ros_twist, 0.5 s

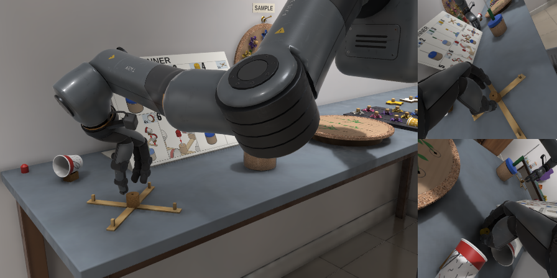R 621 -150 19, 21 5 -98, -62 78 -10, 14, tips 17 31 123, 25 62 124, 6 61 124, -13 40 63. L 341 441 57, 1 0 -100, -57 82 -1, 40, tips 16 -19 123, 26 -75 125, 6 -75 124, -13 -40 67. Base. Camera -357 727 360, 80 -54 -28, -56 -83 -1

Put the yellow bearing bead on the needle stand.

right_twist: {linear: {x: -0.023, y: 0.022, z: 0.110}, angular: {x: 0.00, y: 0.00, z: 0.04}}
right_gripper: {position: 0.000}
right_thumb: {thumb_x: 0.000, thumb_y: 0.000, thumb_z: 0.000}
right_index: {index_x: 0.000, index_y: -0.003, index_z: 0.001}
right_middle: {middle_x: 0.000, middle_y: 0.000, middle_z: 0.000}
right_ring: {ring_x: 0.000, ring_y: 0.000, ring_z: -0.005}
left_twist: {linear: {x: 0.000, y: 0.000, z: 0.000}, angular: {x: 0.00, y: 0.00, z: 0.00}}
left_gripper: {position: 0.040}
left_thumb: {thumb_x: 0.000, thumb_y: 0.000, thumb_z: 0.000}
left_index: {index_x: 0.000, index_y: 0.000, index_z: 0.000}
left_middle: {middle_x: 0.000, middle_y: 0.000, middle_z: 0.000}
left_ring: {ring_x: 0.000, ring_y: 0.000, ring_z: 0.000}
cmd_vel: {linear: {x: 0.000, y: 0.000}, angular: {z: 0.000}}
